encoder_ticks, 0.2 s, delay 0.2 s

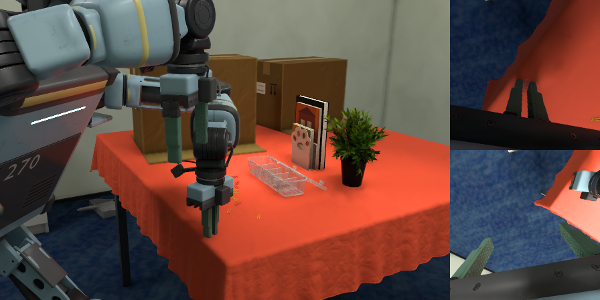R joints 146 25 -90 93 -68 98 -110, 497 -88 273, 0 0 -100, 0 100 0, 110. L joints 116 33 -96 110 82 -82 57, 462 115 12, -1 -1 -100, 35 94 -2, 10. Torso joints 322. Camera 760 -740 469, -28 92 -28, 96 29 0
3706,2329,1021,3110,1269,3163,797,110,3362,2425,953,3297,2978,1116,2698,10,322

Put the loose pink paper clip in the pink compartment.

3706,2328,1022,3108,1269,3163,796,110,3346,2403,971,3286,2967,1106,3108,10,321
